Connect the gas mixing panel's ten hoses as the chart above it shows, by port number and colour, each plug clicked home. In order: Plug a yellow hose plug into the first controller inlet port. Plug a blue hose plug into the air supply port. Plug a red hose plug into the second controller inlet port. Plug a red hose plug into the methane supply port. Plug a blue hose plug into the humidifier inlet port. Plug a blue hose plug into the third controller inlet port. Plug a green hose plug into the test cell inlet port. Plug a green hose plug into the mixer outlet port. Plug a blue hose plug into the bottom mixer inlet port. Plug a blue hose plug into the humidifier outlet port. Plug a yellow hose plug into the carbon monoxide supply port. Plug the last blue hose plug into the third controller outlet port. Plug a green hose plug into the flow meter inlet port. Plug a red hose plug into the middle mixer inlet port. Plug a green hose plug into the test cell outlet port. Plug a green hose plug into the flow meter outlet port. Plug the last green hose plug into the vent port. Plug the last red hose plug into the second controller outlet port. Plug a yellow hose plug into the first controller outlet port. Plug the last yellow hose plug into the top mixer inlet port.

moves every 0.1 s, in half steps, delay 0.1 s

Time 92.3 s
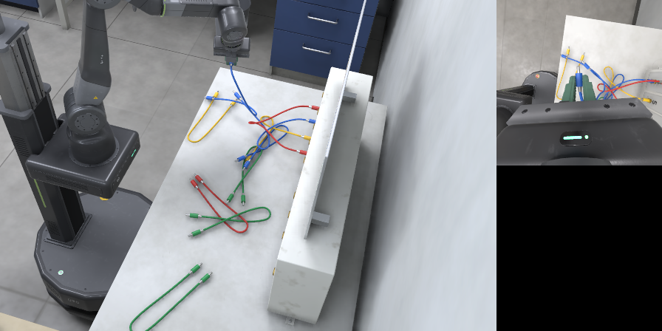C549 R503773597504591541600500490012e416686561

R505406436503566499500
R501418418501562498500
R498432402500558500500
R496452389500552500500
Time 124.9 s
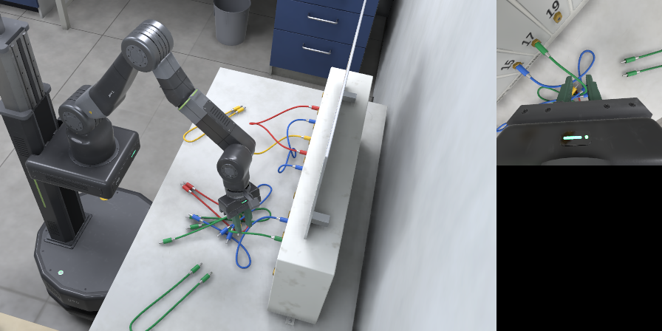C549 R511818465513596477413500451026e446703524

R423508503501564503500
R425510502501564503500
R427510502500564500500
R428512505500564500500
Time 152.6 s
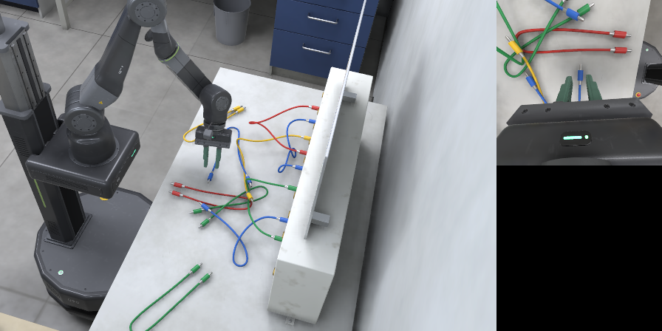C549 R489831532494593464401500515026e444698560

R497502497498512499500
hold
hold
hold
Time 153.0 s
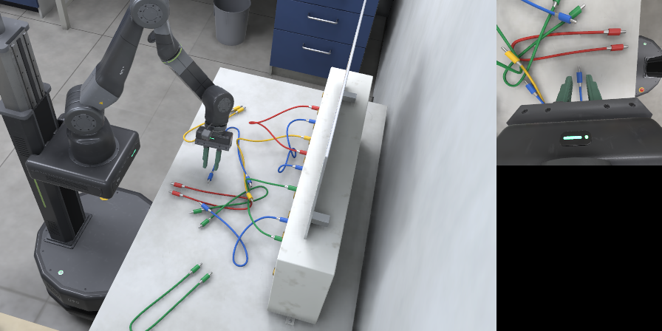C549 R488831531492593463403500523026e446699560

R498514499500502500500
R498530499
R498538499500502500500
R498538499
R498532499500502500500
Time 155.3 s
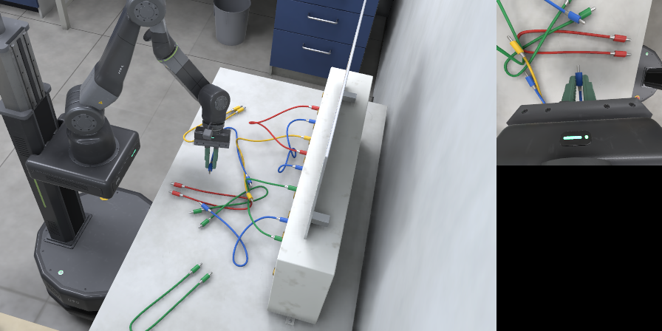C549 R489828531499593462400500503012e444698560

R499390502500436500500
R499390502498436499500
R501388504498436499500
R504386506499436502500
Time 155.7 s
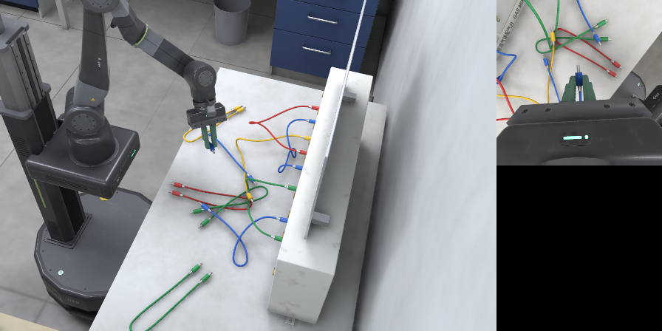C549 R489803532518592466410501455012e416686556

R509384510499438502500
R514384513498442499500
R521386520498450499500
R531390526500458500500
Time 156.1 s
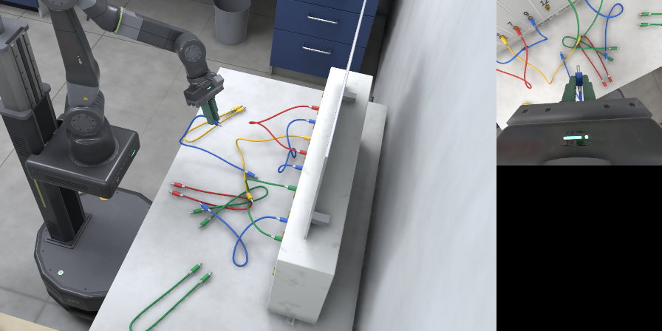C549 R491777534531592477439500420012e393683553

R546396533499470502500
R557406537499482502500
R572420542500488500500
R584440538500490500500
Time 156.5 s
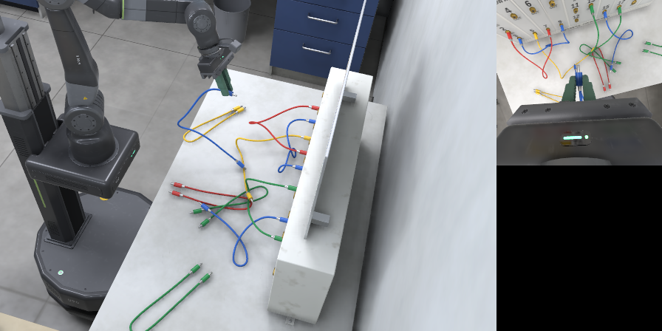C549 R505753543535592483458499409012e394683553

R591490519500486500500
R591540495501480498500
R577570467501480498500
R559580444501486498500
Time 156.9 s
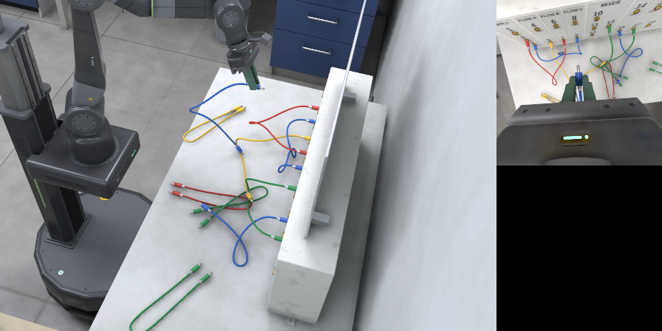C549 R522756544536592487468499405012e408684555

R546582429501492498500
R536582421
R531586424
R526592431
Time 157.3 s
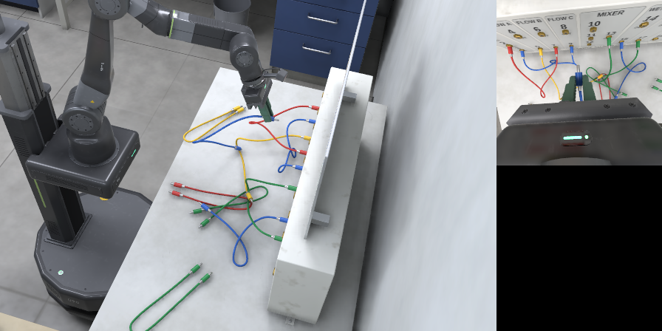C549 R533777527537592490474500404012e427689551

R523598445
R519602458
R515604474
R512606485
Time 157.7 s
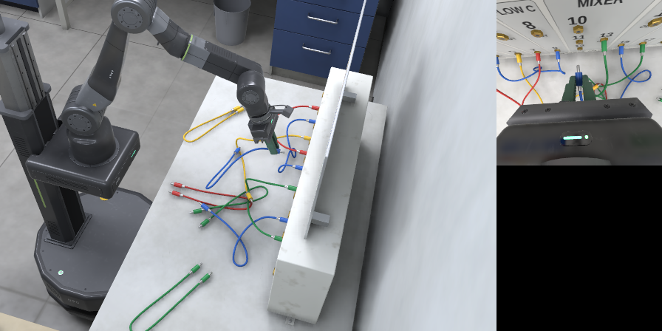C549 R538799517537592490473500404012e442696547

R509606493
R510602495
R517588495
R523570493
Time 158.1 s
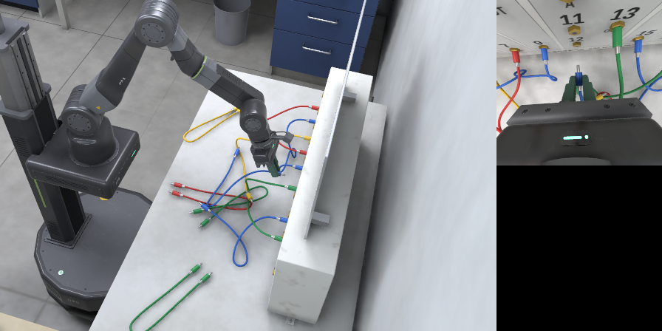C549 R541819516537592490473500404012e452703546

R529540491
R529512491
R517498495
hold
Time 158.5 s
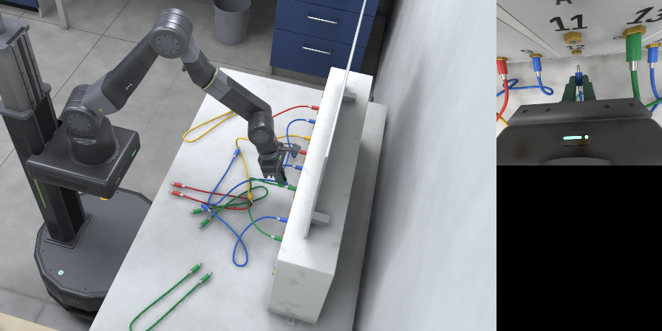C549 R547827514537592490473500404012e461710544

hold
hold
R500498500
hold
R503498499
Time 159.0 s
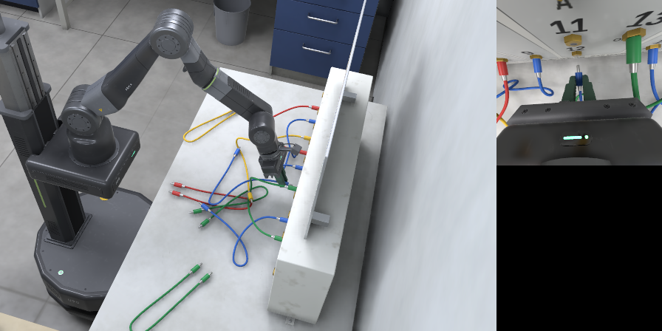C549 R548827514537592489473500404012e462710544

R511498498501500503500
R517498495
R517498495
R515498494500502500500
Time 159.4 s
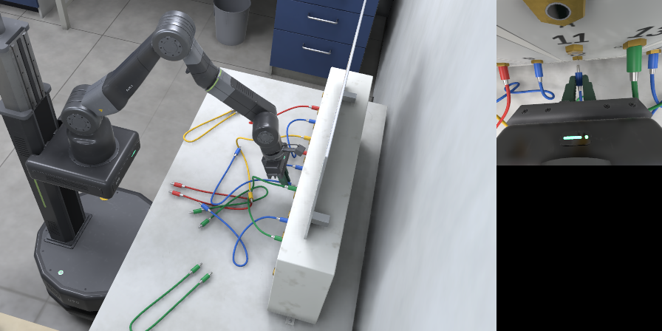C549 R551827514536593490473500404012e464712544

R515498494
R517498495
R522498493
R523498493
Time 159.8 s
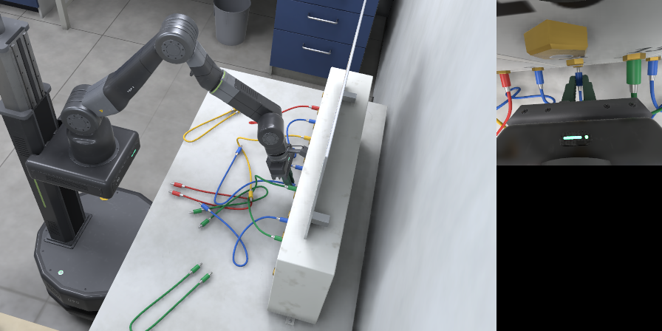C549 R554827513535593490472500404012e466714543

R526498492
R526498492
hold
hold
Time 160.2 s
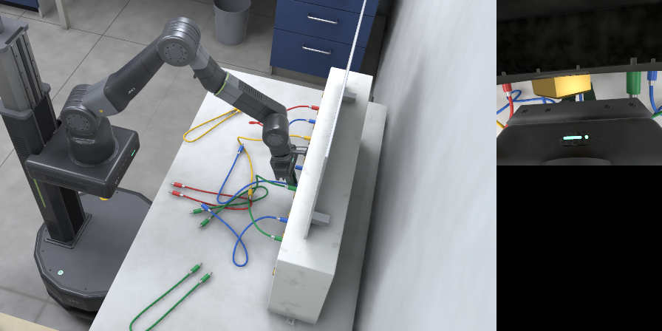C549 R555827512533594491472500404012e467716543

hold
R507498498
R498498499
R496498501
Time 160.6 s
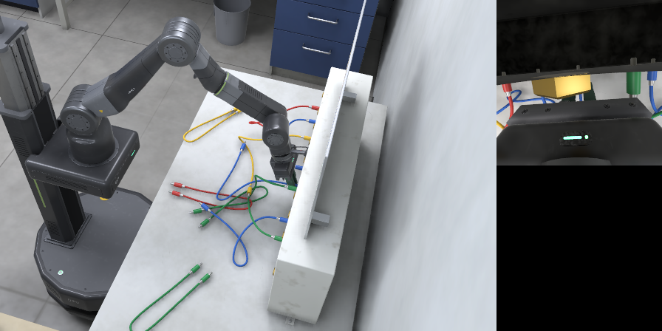C549 R555827512534594490472500404012e467715543

hold
hold
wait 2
R496498501
hold
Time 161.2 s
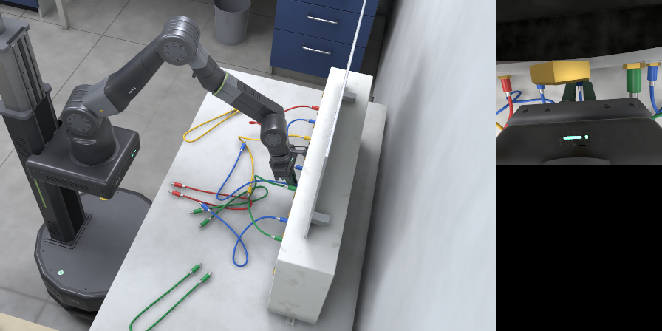C549 R555827512536593490472500404012e466714543

hold
R495496502500500500514
hold
hold
R496498501
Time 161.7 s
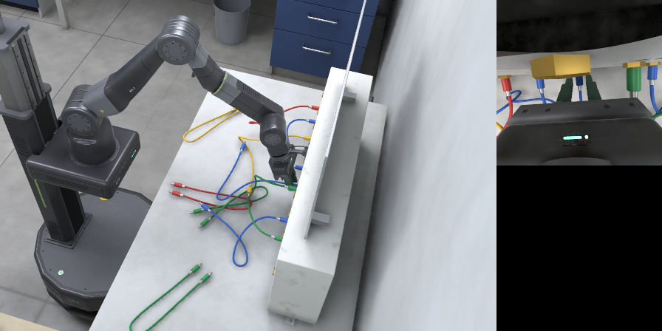C549 R555826513536593490472500404026e465714543

R494492500
R489476502500498500500
R471464515500490500500
R450458534500476500500
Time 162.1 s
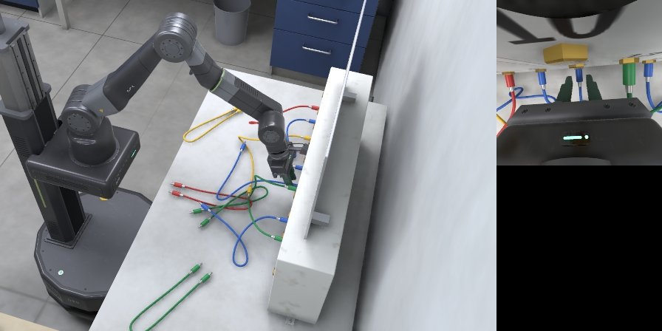C549 R553823513536593490474500403026e464712543

R430460554500462500500
R418468573500452500500
R416478585500446500489
R417488594500444500500
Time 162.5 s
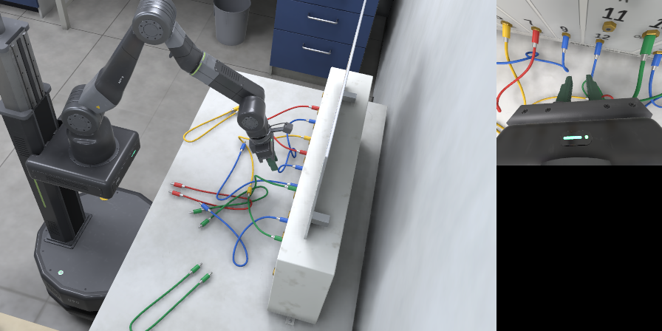C549 R537816527538592501505500400026e450702547

R415496598501442503481
R417502600501442503500
R419510599502440501500
R419518599502438501500
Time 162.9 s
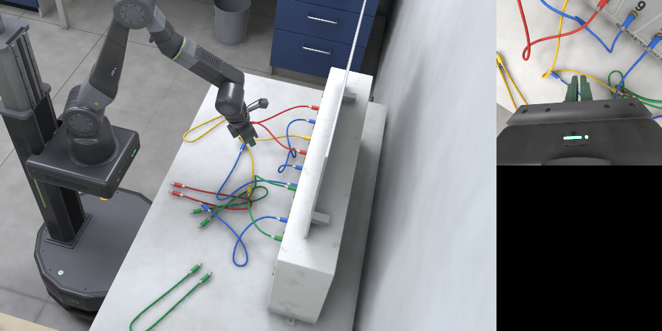C549 R520815549534593517547499412004e438694552

R421526600499438502500
R424536598499436502500
R449544580502440501505
R494554549502448501505
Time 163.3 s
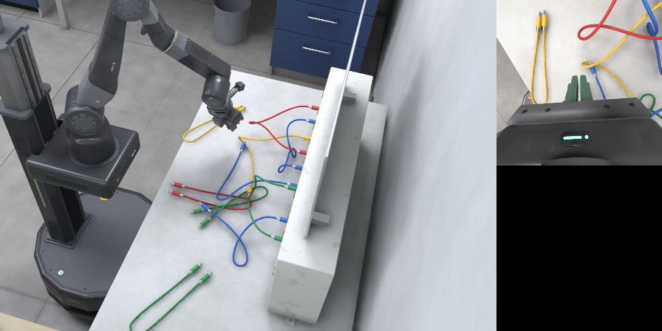C549 R503823572520593531585499447004e436693559

R536548517501464503505
R566528493501484503505
R567512483
R550506484
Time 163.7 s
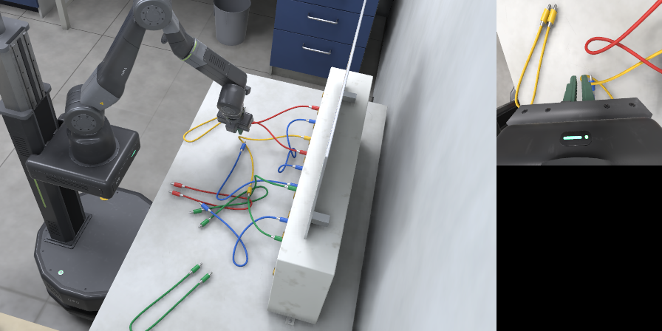C549 R515831572514593534592501462009e450702559

R529502491
R510498495
R501498498501500498503
R498498499501500498503
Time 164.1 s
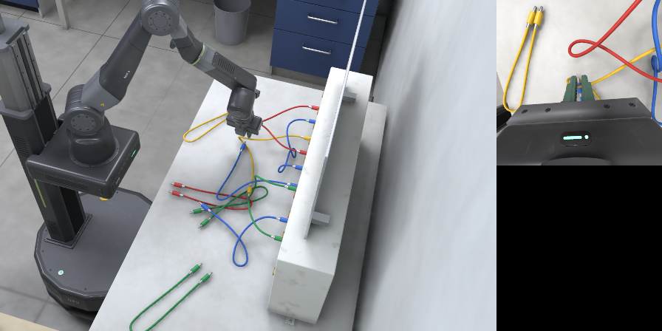C549 R519831571514593535592500462009e453703559

R498498499500500500503
R498498499500500500503
R497500501500500500494
hold
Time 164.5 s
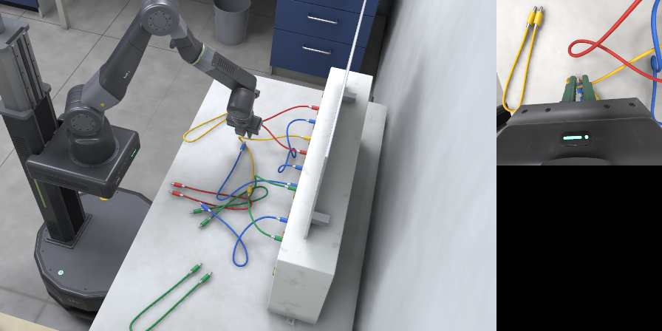C549 R519831571514593535592500462012e453703559

R498498499
hold
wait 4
R500500500
hold
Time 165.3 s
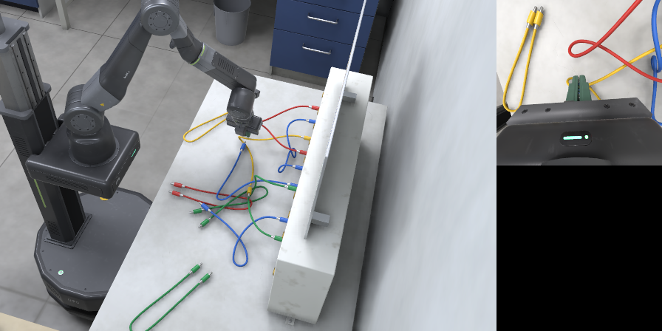C549 R519831571514593535592500462002e453703559

hold
hold
R492496487508496496500
R485496476515490494500
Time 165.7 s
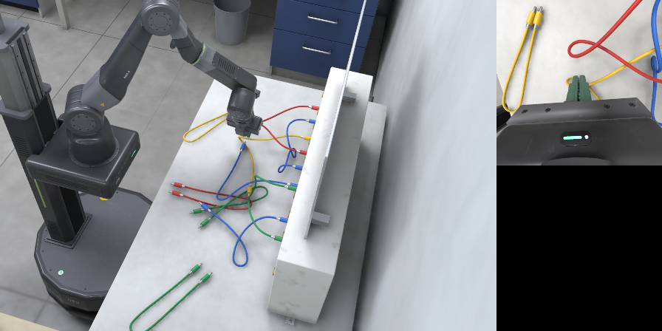C549 R519831571514592535593500462002e453703559

R484494473515488493500
R484494478515488494500
R490496486
R496500494503498499500
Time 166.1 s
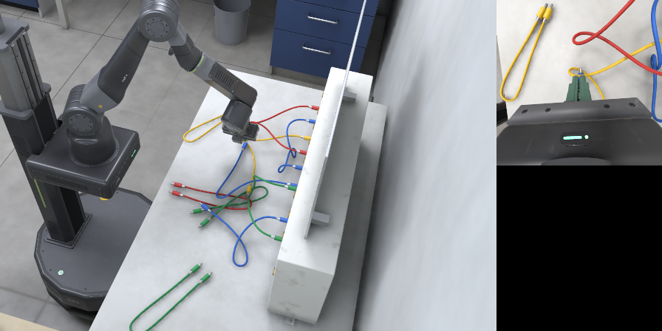C549 R516830565515587546595500470002e453703552

hold
hold
R501508503495502502524
R504518506488504504500
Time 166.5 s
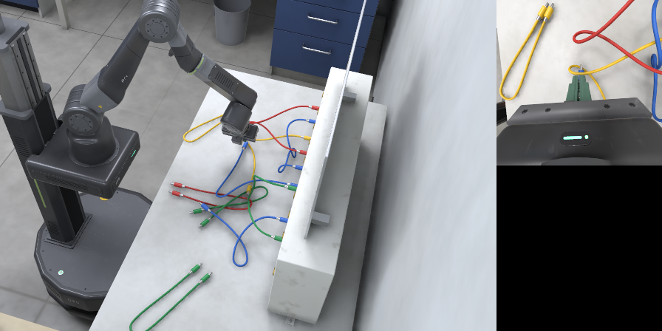C549 R516831565515587546595500470002e453703551

R506524508485506506500
R505526510486506504500
R502528505490504503500
R499528502495502502500
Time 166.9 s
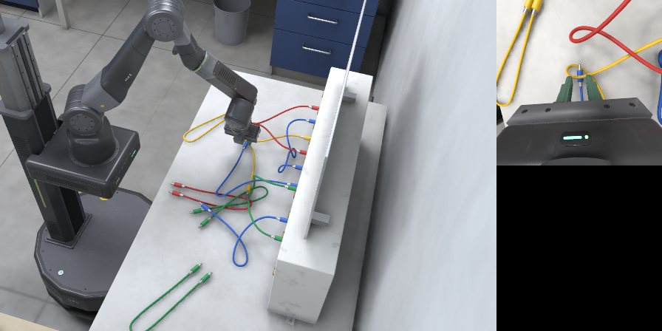C549 R517837567513592537594500466026e456705556

R500524500
R498520499498500499500
R496514501
R495512502499500502490
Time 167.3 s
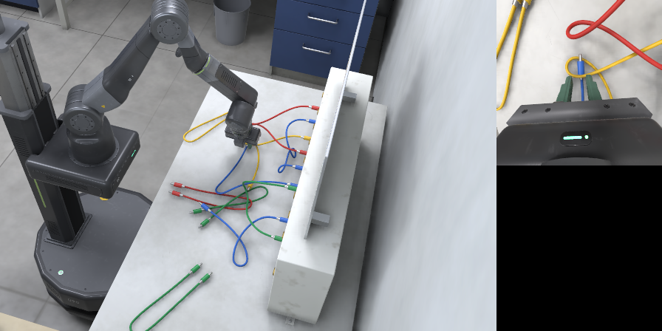C549 R517841567513593535594500466026e459708557

R496506501500500500490
R496506501500500500490
R495506502499500502500
hold
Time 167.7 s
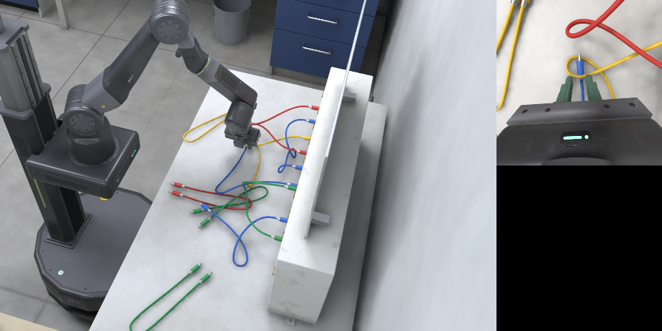C549 R518841567514592535594499465022e459708557

R493506502499500502491
R493506502499500502491
R495506502499498502493
R495506502499498502493
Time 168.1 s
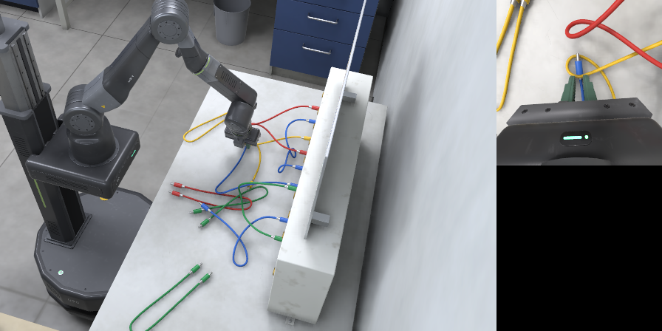C549 R518841567514592535594499465009e459708557

R493508502
hold
hold
hold
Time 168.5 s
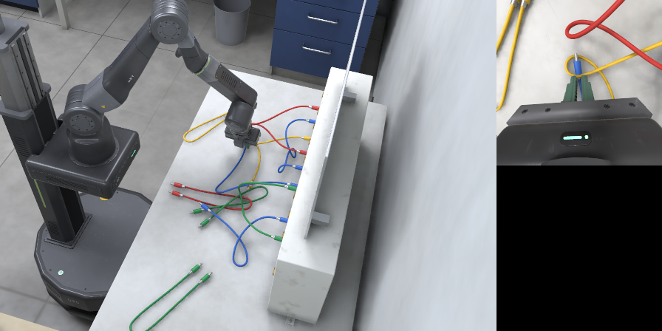C549 R518841567514592535594499465008e459708557

R493508502
hold
hold
hold
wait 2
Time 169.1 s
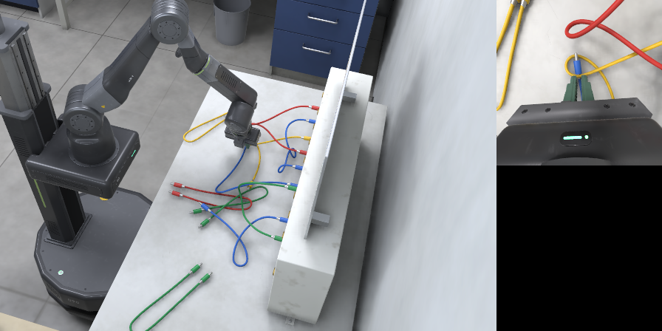C549 R518841567514592535594499465008e459708557

hold
hold
hold
hold
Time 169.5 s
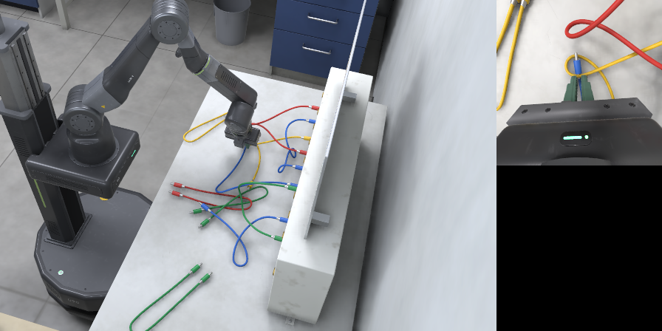C549 R518841567514593535594499465008e459708557

hold
hold
hold
hold
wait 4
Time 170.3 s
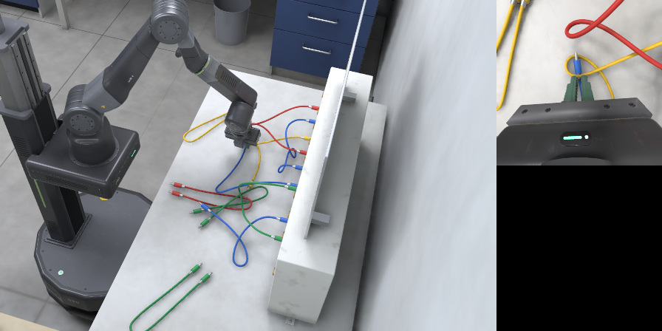C549 R518841567514593535594499465007e459708557

hold
hold
hold
hold
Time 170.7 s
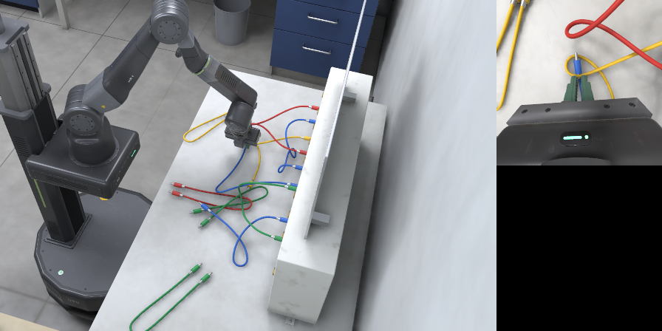C549 R518841567514593535594499465007e459708557

hold
hold
hold
hold
hold
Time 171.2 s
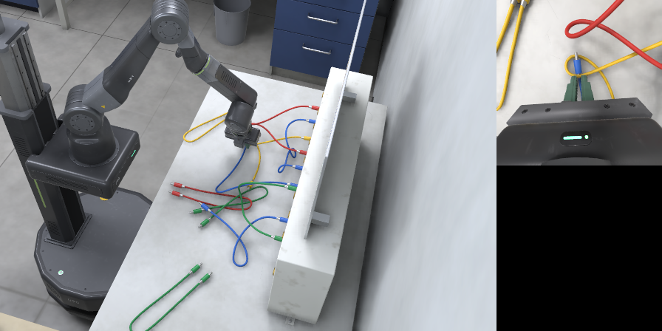C549 R518841567514593535594499465007e459708557

hold
hold
hold
hold
